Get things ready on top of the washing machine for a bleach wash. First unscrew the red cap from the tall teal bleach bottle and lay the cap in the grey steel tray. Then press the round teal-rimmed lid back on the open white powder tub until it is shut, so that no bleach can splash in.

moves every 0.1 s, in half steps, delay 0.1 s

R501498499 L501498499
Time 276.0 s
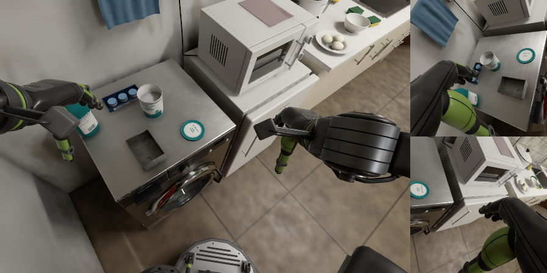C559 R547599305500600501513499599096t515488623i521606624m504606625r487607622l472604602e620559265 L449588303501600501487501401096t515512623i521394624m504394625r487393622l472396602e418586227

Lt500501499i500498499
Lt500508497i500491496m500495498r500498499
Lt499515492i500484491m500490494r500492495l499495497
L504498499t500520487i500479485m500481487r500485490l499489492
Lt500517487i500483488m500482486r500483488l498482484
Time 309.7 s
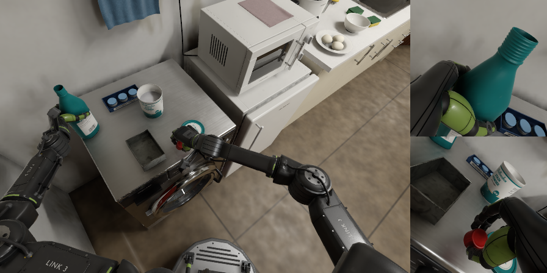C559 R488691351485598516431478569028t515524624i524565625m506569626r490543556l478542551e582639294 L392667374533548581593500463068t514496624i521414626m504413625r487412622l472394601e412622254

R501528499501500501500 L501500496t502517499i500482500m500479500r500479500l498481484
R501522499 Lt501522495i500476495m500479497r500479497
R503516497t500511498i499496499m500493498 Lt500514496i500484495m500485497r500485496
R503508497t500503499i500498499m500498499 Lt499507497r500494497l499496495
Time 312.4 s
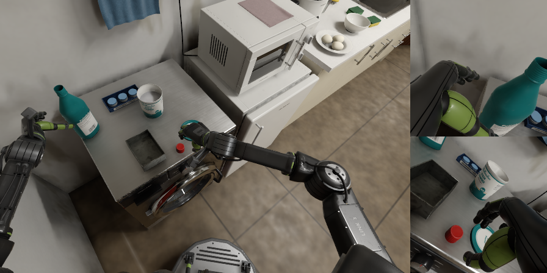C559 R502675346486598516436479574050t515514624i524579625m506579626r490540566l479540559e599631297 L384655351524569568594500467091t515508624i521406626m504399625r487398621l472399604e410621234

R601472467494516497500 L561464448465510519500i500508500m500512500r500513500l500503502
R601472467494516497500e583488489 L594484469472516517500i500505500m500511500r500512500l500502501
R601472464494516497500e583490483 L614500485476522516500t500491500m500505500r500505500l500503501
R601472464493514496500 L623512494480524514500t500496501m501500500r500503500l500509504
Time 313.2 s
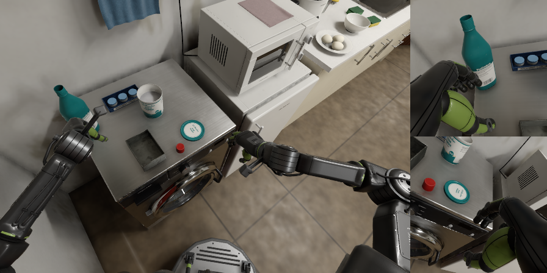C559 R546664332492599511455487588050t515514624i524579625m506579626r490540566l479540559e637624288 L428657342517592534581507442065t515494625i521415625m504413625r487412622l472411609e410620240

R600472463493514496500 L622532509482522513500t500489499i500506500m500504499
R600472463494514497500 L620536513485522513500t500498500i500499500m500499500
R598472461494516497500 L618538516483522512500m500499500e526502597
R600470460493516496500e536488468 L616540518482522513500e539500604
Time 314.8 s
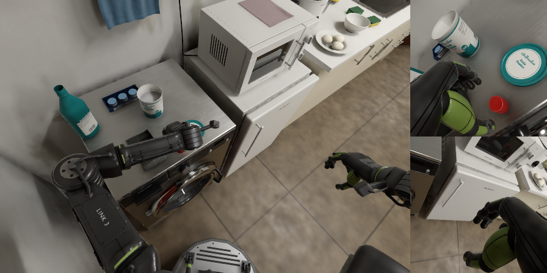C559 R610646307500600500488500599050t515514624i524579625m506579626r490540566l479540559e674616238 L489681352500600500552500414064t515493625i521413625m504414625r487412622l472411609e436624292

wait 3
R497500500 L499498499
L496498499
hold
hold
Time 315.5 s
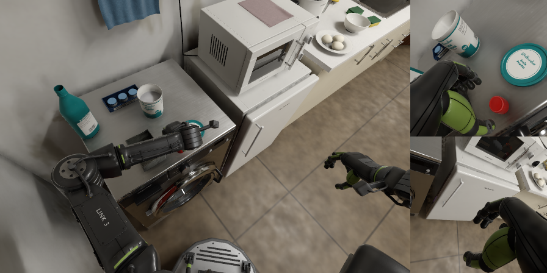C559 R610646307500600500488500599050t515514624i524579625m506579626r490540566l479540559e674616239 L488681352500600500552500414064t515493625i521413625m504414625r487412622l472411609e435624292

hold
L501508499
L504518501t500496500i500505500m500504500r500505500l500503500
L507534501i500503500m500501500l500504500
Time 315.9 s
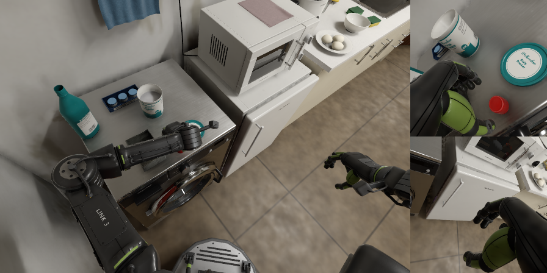C559 R610646307500600500488500599050t515514624i524579625m506579626r490540566l479540559e674616239 L489683352500600500552500414063t515492625i521414625m504414625r487413622l472412610e436625292

R499498499 L507544501500500503500i500504500m500503500l500501499e516514512
L504546501t500496500i500502500l500499498e513514510
L503538500t500501500i500501500m500500501l499496498e509514506
L499532499t500495500i500503500m500501500l500499498
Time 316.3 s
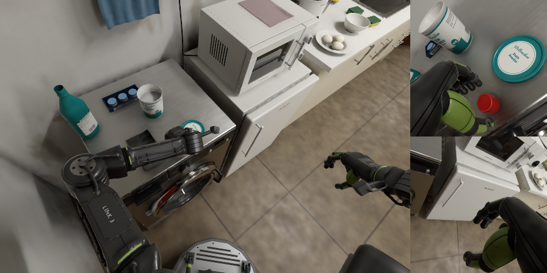C559 R610646307500600500488500599050t515514624i524579625m506579626r490540566l479540559e674615239 L490693353499600500552500414056t515488625i521418625m504417625r487417622l473416610e438628294

L500524497t500501500i500499500
L499512496i500499500
Li500499500
hold
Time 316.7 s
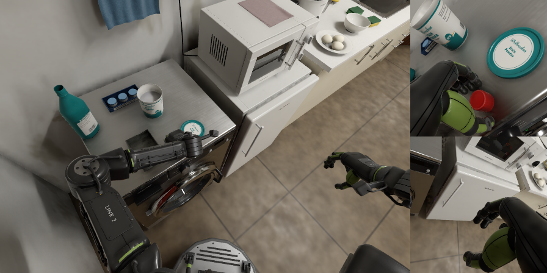C559 R610646307500600500488500599050t515514624i524579625m506579626r490540566l479540559e674616239 L490696353499600500552500414056t515488625i521418625m504417625r487417622l473415609e438630294

Lt500494500i500506500m500506500r500506500l500507500
Lt500488500i500512500m500512500r500512500l500513500
Li500512500m500512500r500512500l500513500
Lt500489500i500512500m500512500r500512500l500513500
Lt500489500i500511500m500511500r500511500l500505500
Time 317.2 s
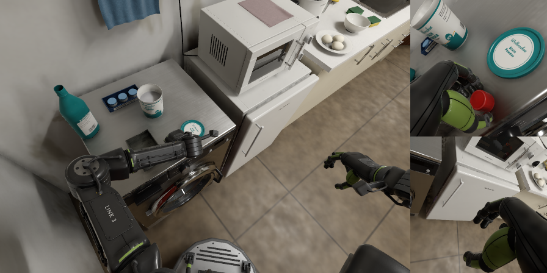C559 R610646307500600500488500599050t515514624i524579625m506579626r490540566l479540559e674616239 L490696353499600500552500414034t515478625i521429625m504429625r487429622l473429609e438630294

Lt500502500i500500499m500505500r500505500l500505500
Lt500495498i500502499m500500499r500503500
Lt501488496i500504498m500500498
Lt501482496i500507499m500501499
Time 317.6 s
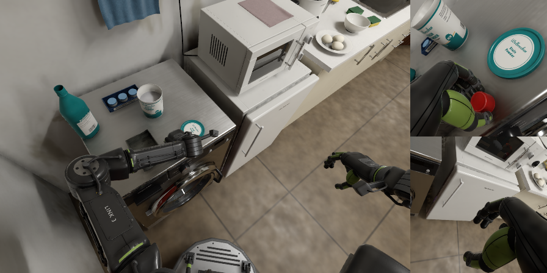C559 R610646307500600500488500599050t515514624i524579625m506579626r490540566l479540559e674616239 L490696353499600500552500414031t515478625i521432625m504432626r487436622l473435609e438630294

Lt501485496i499508498m500504498
Lt501487497i499510498m500506498r500501500
hold
hold
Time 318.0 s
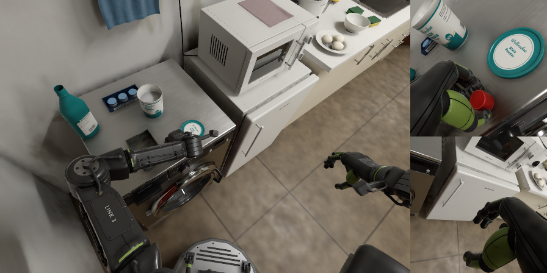C559 R610646307500600500488500599050t515514624i524579625m506579626r490540566l479540559e674616239 L490696353499600500552500414029t515475624i521431626m503431625r487437622l473435609e438630294

L500488500
L500478500
L499458499
L499442499
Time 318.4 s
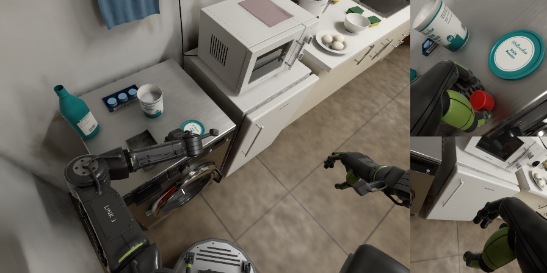C559 R610646307500600500488500599050t515514624i524579625m506579626r490540566l479540559e674616239 L490693353499600500552500414029t515475624i521431626m503432625r487438622l473435609e438628293

L494430497
L483428497500498500500e483466489
Re499494499 L452446495500496500500e468472469
L419470492500492500500e452484454
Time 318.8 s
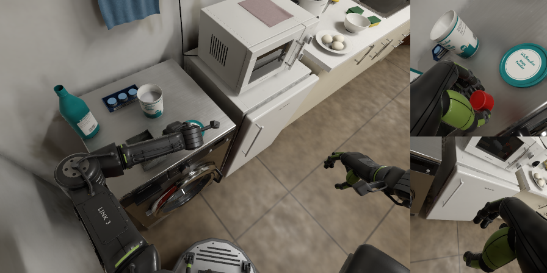C559 R610646307500600500488500599050t515514624i524579625m506579626r490540566l479540559e674615239 L487679353499600500552501415029t515475624i521431626m503432625r487438622l473435609e434622290

L404480490500490500500
L404486488500490500500
L416484492500492500500
L432488493500494500500
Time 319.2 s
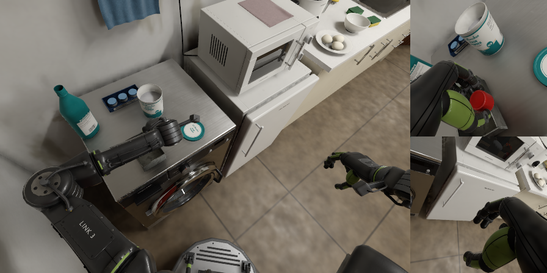C559 R610646307500600500488500599050t515514624i524579625m506579626r490540566l479540559e674615239 L467675351499600500558501419029t515475624i521431626m503432625r487438622l473435609e424621278

L455492495500496500500
L474494495
L489496497
hold
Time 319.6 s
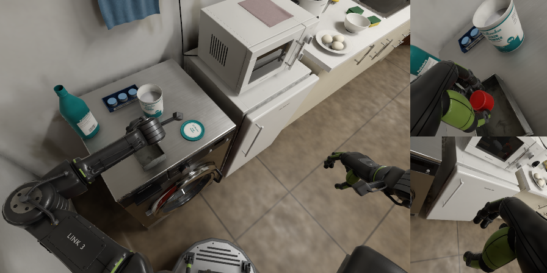C559 R610646307500600500488500599050t515514624i524579625m506579626r490540566l479540559e674615239 L459674350500600500560500420029t515475624i521431626m503432625r487438622l473435609e421621274

hold
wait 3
L503498497
hold
hold
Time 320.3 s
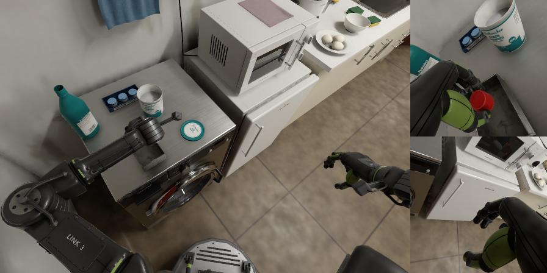C559 R610646307500600500488500599050t515514624i524579625m506579626r490540566l479540559e674615239 L459674350500600500560500420029t515475624i521431626m503432625r487438622l473435609e421621274

hold
L500508497500498500500
L499520499
L499540499
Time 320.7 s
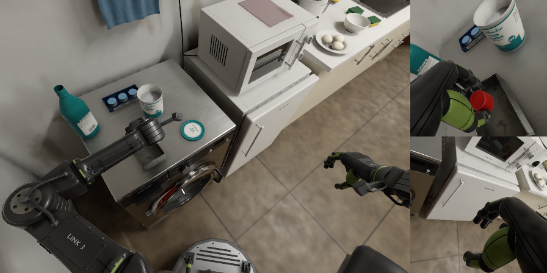C559 R610646307500600500488500599050t515514624i524579625m506579626r490540566l479540559e674615239 L459676350500600500561500421029t515475624i521431626m503432625r487438622l473435609e421622274

L500556497e504508507
L500564497
L499560499
L500550497
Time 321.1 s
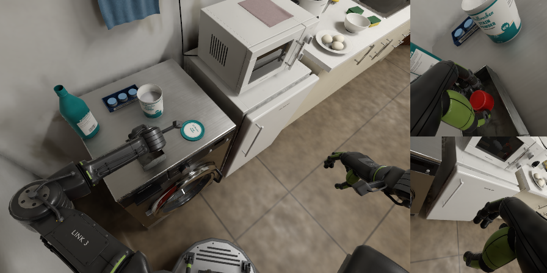C559 R610646307500600500488500599050t515514624i524579625m506579626r490540566l479540559e674615239 L459690350500600500561500421029t515475624i521431626m503432625r487438622l473435609e422624276

L500534497
L500522497
L500516497t501490498i500507498m501504499
L501508499t500497500i500503500m500501500
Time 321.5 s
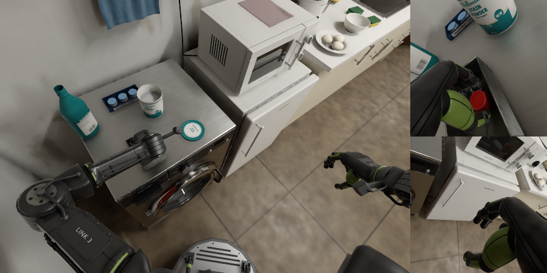C559 R610646307500600500488500599050t515514624i524579625m506579626r490540566l479540559e674615239 L459696350500600500561500421029t515476624i521432625m503432625r487438622l473435609e423626276

Lt500501500i500499500m500499500r500499500l500499500
Lt500503500i500496500m500496500r500496500l500496500
L500502497t500504500i500494500m500494500r500494500l500494500
Lt500506500i500493500m500493500r500490500l500488500
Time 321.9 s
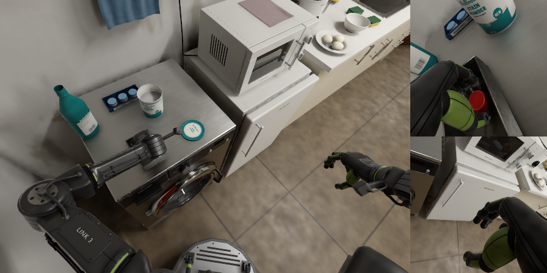C559 R610646307500600500488500599050t515514624i524579625m506579626r490540566l479540559e674615239 L459697350500600500561500421036t515479624i521428626m504428625r487434622l473432609e423627277

Lt500504500i500496500m500496500r500489500
Lt500502500
hold
Ll500499500
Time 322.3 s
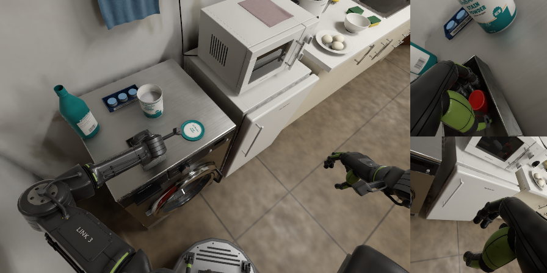C559 R610646307500600500488500599050t515514624i524579625m506579626r490540566l479540559e674615239 L459696350500600500561500421044t514483624i521424626m504424625r487423622l472422609e423627277

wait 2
L501488499
L501474499
L500452497
L500434497
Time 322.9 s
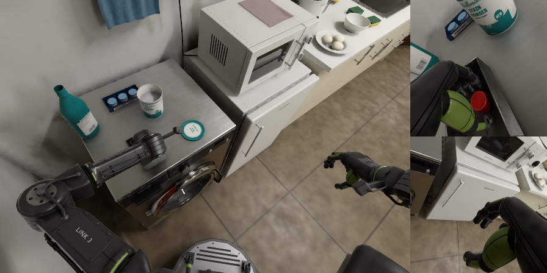C559 R610646307500600500488500599050t515514624i524579625m506579626r490540566l479540559e674615239 L459693350500600500561500421044t514483624i521424626m504424625r487423622l472422609e422625276

L501420499
L506416503t501505500i500494500m500494500r500494500l500494500
L527436515500510500500t501517500i500482500m500482500r500484500l500484498e509478517
L551462530500520500500t501524500i500475500m501476501r501475501l500477494
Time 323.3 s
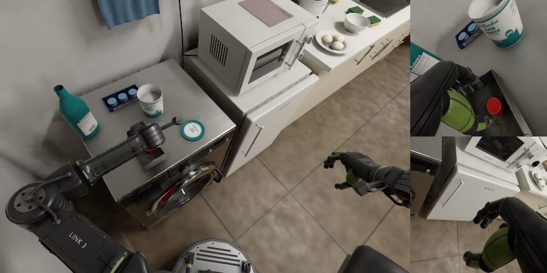C559 R610646307500600500488500599050t515514624i524579625m506579626r490540566l479540559e674615239 L461676351500600500558500419057t515489625i521417626m503417625r487417622l472414609e422621276

L572492544500528500500t500532494i500470493m501465493r501470494l500474488
L586516549500534500500t499522494i500479492r500476493
L590526551503538500500t499515493i500486493m500485494l500490493
L590524554503538500500t500507496r500493497l500494496
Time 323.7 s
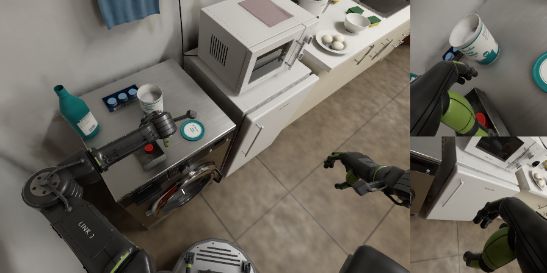C559 R610646307500600500488500599050t515514624i524579625m506579626r490540566l479540559e674615239 L476677361499600500541500409096t515518620i521388620m504384620r488386617l472390598e430622287

L589524552501536499500e556510554
L587524551501536499500e559510551
L577522544503532500500e552510542
L564518537503526500500
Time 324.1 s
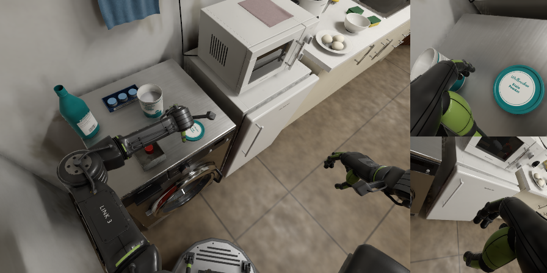C559 R610646307500600500488500599050t515514624i524579625m506579626r490540566l479540559e674615239 L495682372499600501514501401096t515523617i521383618m504383619r488382615l472387596e442624297

L543512525501518499500
L526504514501510499500
L510502504501504499500
hold
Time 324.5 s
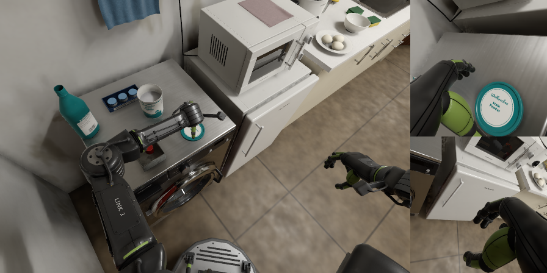C559 R610646307500600500488500599050t515514624i524579625m506579626r490540566l479540559e674615239 L503684377499600501503501400096t515523617i521383618m504383619r488382615l472387596e447625301

L499498499
hold
L499500499
L499510499
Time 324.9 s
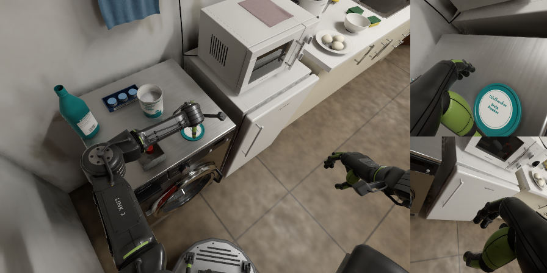C559 R610646307500600500488500599050t515514624i524579625m506579626r490540566l479540559e674615239 L503685378500600502503502400096t515523617i521383618m504383619r488382615l472387596e447626301

L499522499
L499538499503502500500
L497550497
L497550497
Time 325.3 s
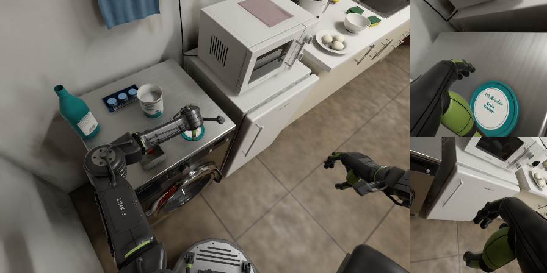C559 R610646307500600500488500599050t515514624i524579625m506579626r490540566l479540559e674615239 L503694378500600503502503400096t515523617i521383618m504383619r488382615l472387596e447630300

L499542499
L499530499
L500518497
L499508496
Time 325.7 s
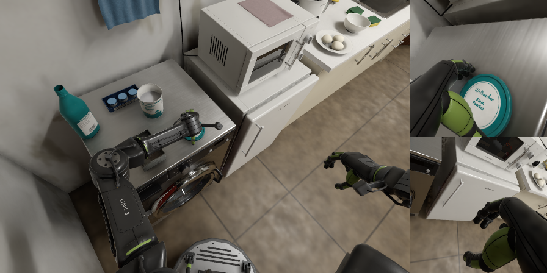C559 R610646307500600500488500599050t515514624i524579625m506579626r490540566l479540559e674615239 L503700378500600503502503400096t515523617i521383618m504382619r488382615l472387596e448633301

L499504496
Lt500496502i500508504m500507504r500506504l499506504
Lt500488507i500513507m500513507r500512507l500511508
Li500512506m500513506r500512506l500514509
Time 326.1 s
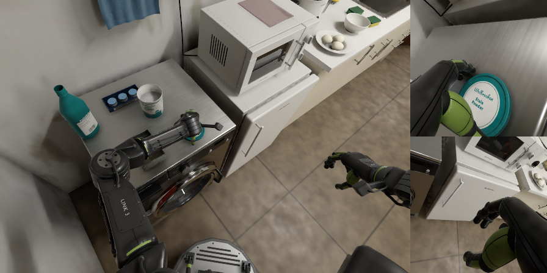C559 R610646307500600500488500599050t515514624i524579625m506579626r490540566l479540559e674615239 L503699378500600504502504400096t515522618i521389622m504383621r488388619l472394601e449633301

Li500513504m500515504r500512503l500505503
Lt500484505i500508502m500516503r500510501l500504502
Lt501494502i500497499m500514502r500505500l500502501
Lm500511502r500503500
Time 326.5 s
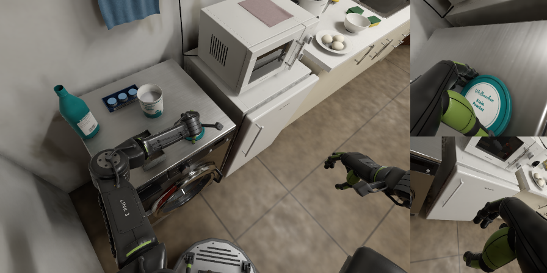C559 R610646307500600500488500599050t515514624i524579625m506579626r490540566l479540559e674615239 L503698378500600504502504400096t514518621i521395624m504392624r488400622l473403606e448633301

Lm500510502r500499500
Lt500496502
hold
Lt500494502i500502501m500498500r500499500l500495497
Lt501488504i500505502m500498500
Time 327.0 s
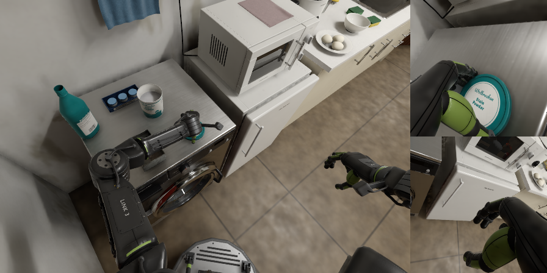C559 R610646307500600500488500599050t515514624i524579625m506579626r490540566l479540559e674615239 L503698378500600505502505400096t515518621i521392623m504394624r488398621l473402606e448633301

Lt501482505i500507502m501500500
Lt501482505i499508503m500503501r500501501
Lm500504501r500504501
Lm500505501
Lr500502500l499497499
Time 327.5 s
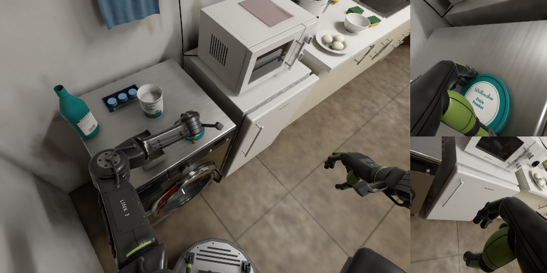C559 R610646307500600500488500599050t515514624i524579625m506579626r490540566l479540559e674615239 L503698378500600504502504400096t515515622i521393624m504392623r487398622l473401605e449633301

hold
hold
L496506496
L496496496t501485504r501502500
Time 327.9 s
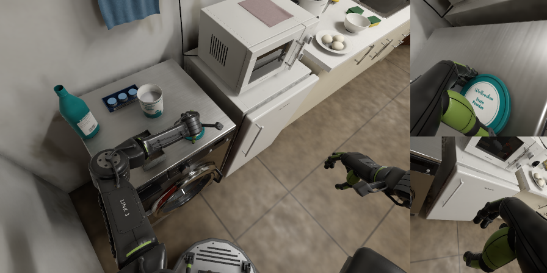C559 R610646307500600500488500599050t515514624i524579625m506579626r490540566l479540559e674615239 L503698378500600503502503400096t515515622i521393624m504392623r487397622l472399604e449633301

L497484497t501487503i499507502m500504501r501503501e499486501
L499466499m500503501
L499444499t499489503
L497430497r501502500
